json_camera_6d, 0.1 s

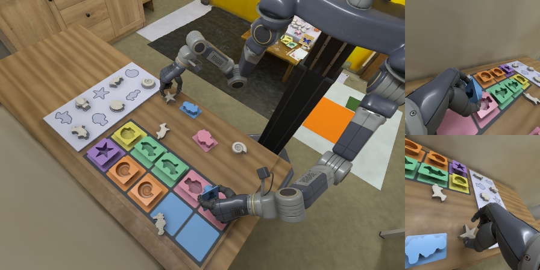R -137 -183 944, -7 60 80, -93 25 -27, 27, tips 15 18 124, 15 76 125, 6 43 75, -10 40 66, -22 39 60. L 17 178 669, -53 -17 83, 80 -43 42, 23, tips 15 -21 123, 15 -73 125, 7 -45 63, -10 -43 56, -22 -42 51. Base. Camera 783, 6 -53 -84
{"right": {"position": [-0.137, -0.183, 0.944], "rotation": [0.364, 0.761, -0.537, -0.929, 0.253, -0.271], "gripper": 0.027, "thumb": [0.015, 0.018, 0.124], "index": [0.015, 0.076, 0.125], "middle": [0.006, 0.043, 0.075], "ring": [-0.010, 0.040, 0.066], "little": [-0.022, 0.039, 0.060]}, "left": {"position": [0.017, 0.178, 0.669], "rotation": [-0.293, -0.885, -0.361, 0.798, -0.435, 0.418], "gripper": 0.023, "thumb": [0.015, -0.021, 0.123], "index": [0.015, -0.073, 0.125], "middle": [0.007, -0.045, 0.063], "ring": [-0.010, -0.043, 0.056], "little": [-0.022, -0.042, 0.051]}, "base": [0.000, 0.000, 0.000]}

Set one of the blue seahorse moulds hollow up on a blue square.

{"right": {"position": [-0.142, -0.188, 0.952], "rotation": [0.287, 0.812, -0.508, -0.956, 0.210, -0.205], "gripper": 0.027, "thumb": [0.015, 0.018, 0.124], "index": [0.015, 0.077, 0.125], "middle": [0.006, 0.043, 0.075], "ring": [-0.010, 0.040, 0.066], "little": [-0.021, 0.039, 0.059]}, "left": {"position": [0.015, 0.188, 0.667], "rotation": [-0.229, -0.949, -0.218, 0.825, -0.309, 0.474], "gripper": 0.008, "thumb": [0.016, -0.031, 0.122], "index": [0.016, -0.062, 0.123], "middle": [0.007, -0.045, 0.063], "ring": [-0.011, -0.042, 0.056], "little": [-0.022, -0.042, 0.051]}, "base": [0.000, 0.000, 0.000]}
